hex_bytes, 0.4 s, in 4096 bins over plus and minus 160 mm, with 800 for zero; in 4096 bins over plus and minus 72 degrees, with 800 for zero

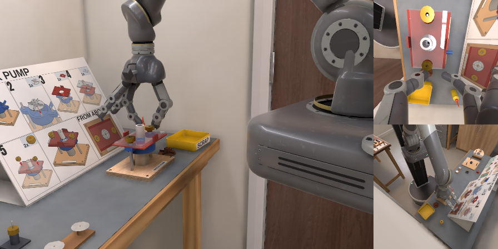R -113 263 986, 0 100 0, -92 0 38, 28, tips 0 -28 176, 30 125 157, 0 24 178, -30 123 159. Base. Camera 1192, 0 27 96, 100 1 0

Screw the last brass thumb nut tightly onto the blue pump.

8F376B7FF7F98037CACD180080080080080080080080C8078008008007FE8007FE
